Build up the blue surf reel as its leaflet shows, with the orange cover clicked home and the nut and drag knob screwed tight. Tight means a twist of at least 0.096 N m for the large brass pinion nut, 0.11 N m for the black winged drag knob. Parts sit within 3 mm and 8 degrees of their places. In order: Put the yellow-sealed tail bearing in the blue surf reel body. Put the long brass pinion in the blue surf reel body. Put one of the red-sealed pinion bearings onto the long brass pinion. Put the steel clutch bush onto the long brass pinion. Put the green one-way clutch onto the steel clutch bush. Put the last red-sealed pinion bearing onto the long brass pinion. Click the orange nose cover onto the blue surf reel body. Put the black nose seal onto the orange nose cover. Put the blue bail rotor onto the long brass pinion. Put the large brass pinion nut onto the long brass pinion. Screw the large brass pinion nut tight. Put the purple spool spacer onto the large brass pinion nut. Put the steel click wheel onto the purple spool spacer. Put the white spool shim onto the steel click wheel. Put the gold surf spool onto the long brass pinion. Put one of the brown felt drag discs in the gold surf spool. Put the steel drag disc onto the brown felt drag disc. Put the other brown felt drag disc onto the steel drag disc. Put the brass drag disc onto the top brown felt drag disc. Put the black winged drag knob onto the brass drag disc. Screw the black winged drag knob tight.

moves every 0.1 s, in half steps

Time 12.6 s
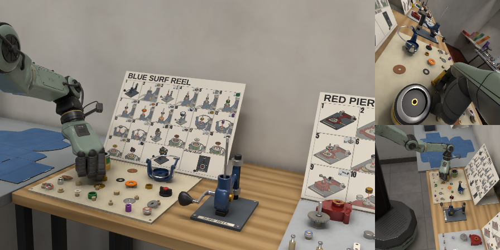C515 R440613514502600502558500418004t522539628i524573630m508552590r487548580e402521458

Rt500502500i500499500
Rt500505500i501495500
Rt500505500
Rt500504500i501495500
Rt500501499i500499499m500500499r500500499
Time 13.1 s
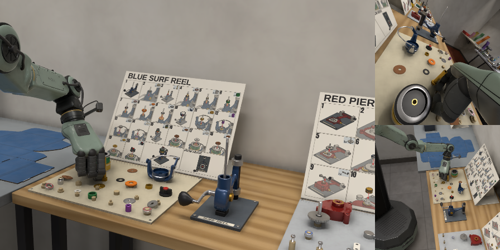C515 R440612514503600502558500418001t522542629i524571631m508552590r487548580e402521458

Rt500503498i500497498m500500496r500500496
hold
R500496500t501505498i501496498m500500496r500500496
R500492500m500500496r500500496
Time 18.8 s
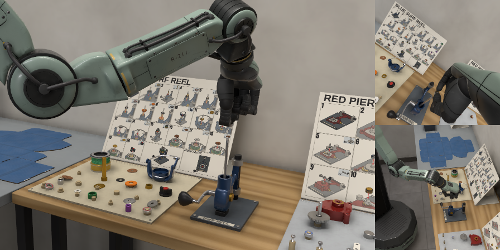C515 R527559469497600501541500591001t523542629i524571631m508553581r487550572e445529410

R498526499
R501524498
R500520500
R500514500
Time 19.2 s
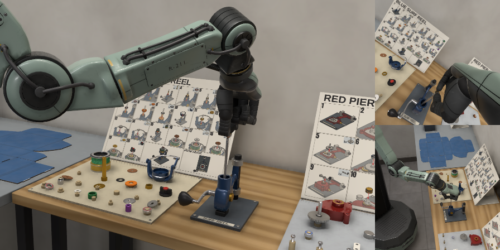C515 R527565469496600501541500591001t523542629i524571631m508553581r487550572e444530409

R500518500
R500524500
R500536500
R500550500
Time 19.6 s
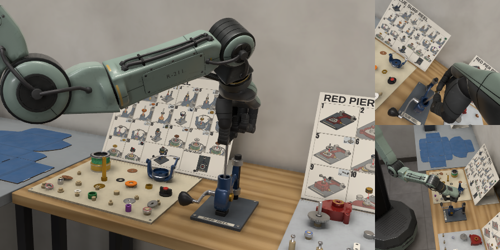C515 R527569469496600501541500591001t523542629i524571631m508553581r487550572e442531409

R500560500
R500562500
R498556499
R498544499i500497499m500500501
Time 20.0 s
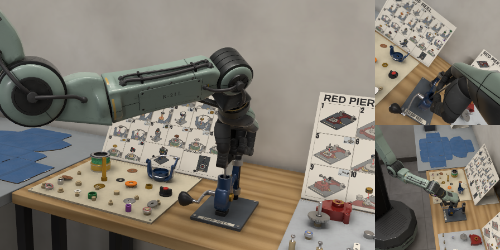C515 R527584469496600501541501591001t523542628i524571631m508553581r487550572e441532408

R500530500t500503499
R500518500m500500499r500500499
R500508500
Rt500502499m500500499
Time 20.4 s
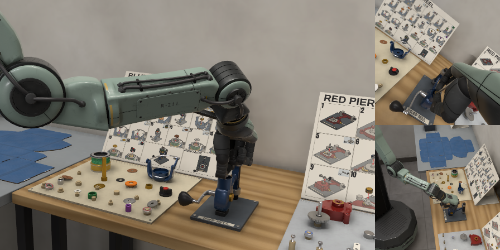C515 R527588469496600501541500591001t523542629i524570631m508553581r487550571e441533408

Rm500500501r500500501
hold
Ri500498499
Rt500501500i500499500m500500499r500500499
Rt500499500i500501500
hold
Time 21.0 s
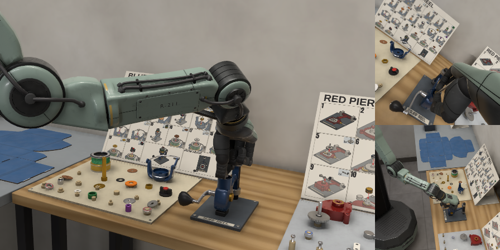C515 R527588469497600501541500591001t523542629i524571631m508553581r487550571e440533408

Rt500498500i500502500
Rt500498500i500503500m500500503r500499503
Ri500502500m500499506r500499505
Rm500500507r500499506
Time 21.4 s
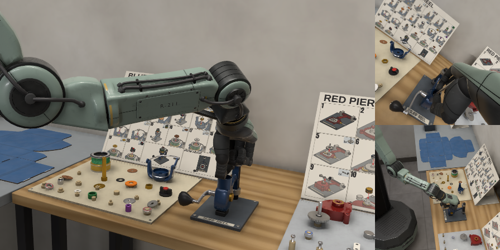C515 R527588469497600501541500591004t523540629i524573631m508553582r487549573e440533408

R500496500m500500506r500499505
R500484500
R500466500r500500502
R500438500
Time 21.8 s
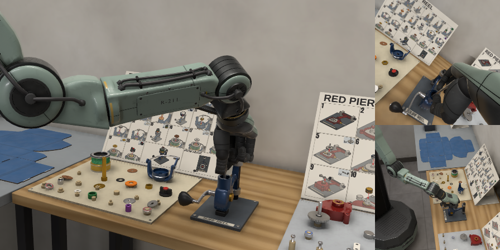C515 R527584469497600501541500591004t523540629i524573631m508553589r487548579e441533408

R499418502
R495406504m500500501
R486408509t500498500i500501499
R457436527i500502499
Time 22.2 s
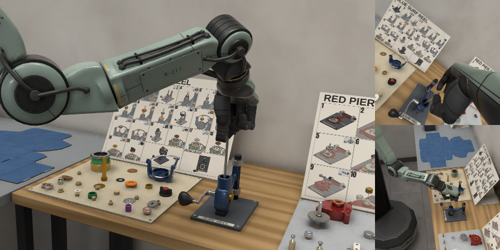C515 R525565470497600501541500591005t523539629i524574631m508553590r487548579e442532409

R427474542
R414504550499502502500
R413520552
R414532550
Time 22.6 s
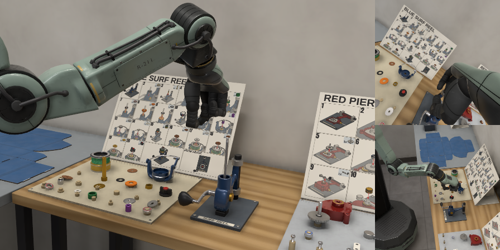C515 R508564480497600501542500591007t522538629i524575630m508553590r487548579e431537411

R417536550
R418538548500502500500
R416538547
R415538548
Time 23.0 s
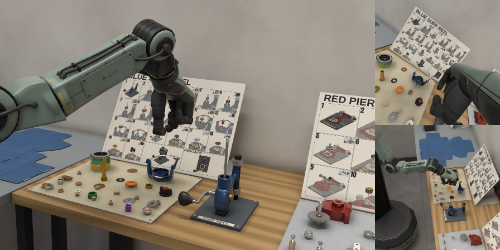C515 R489572490497600500543501590007t522538629i524575630m508553590r487548579e417542411

R418536548
R418536548502502501500
R418536548
R418538548
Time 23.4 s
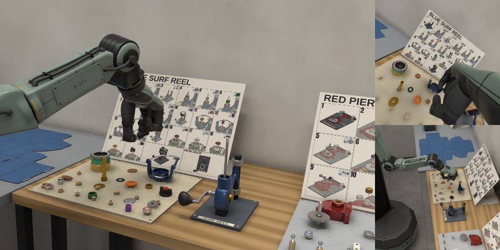C515 R473579500497600501544501590007t522538629i524575630m508553590r487548579e407545410

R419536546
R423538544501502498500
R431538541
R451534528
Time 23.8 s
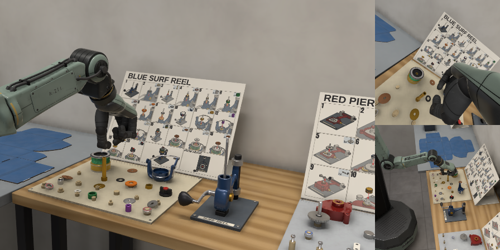C515 R453589511498600501545500589007t522538629i524575630m508553590r487548579e401547409

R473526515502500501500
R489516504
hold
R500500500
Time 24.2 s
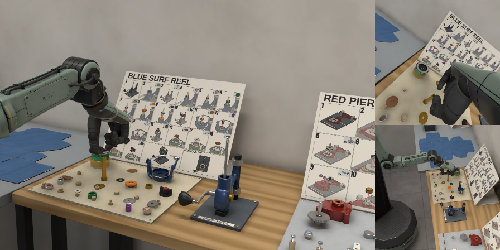C515 R449593513498600501545500589007t522538629i524575630m508553590r487548579e399547409

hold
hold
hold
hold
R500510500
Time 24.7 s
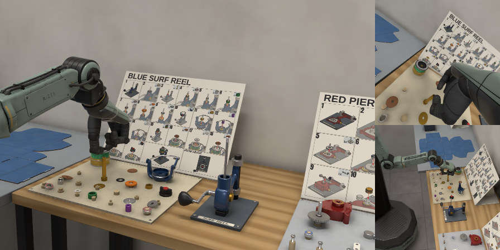C515 R449593513497600501545500589007t522538629i524575630m508553590r487548579e399547409

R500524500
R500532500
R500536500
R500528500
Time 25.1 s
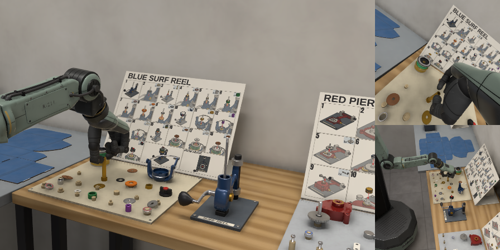C515 R449600513497600501545500589007t522538629i524575630m508553590r487548579e399547409

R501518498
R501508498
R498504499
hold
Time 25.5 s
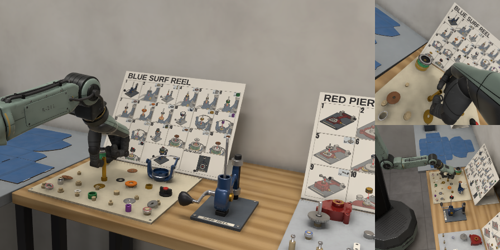C515 R449602513497600501545500589007t522538629i524575630m508553590r487548579e399547408

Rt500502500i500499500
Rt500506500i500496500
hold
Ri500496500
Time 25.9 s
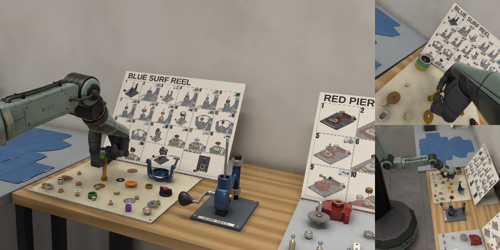C515 R449602513497600501545500589000t523543629i524572630m508553590r487548579e399547408

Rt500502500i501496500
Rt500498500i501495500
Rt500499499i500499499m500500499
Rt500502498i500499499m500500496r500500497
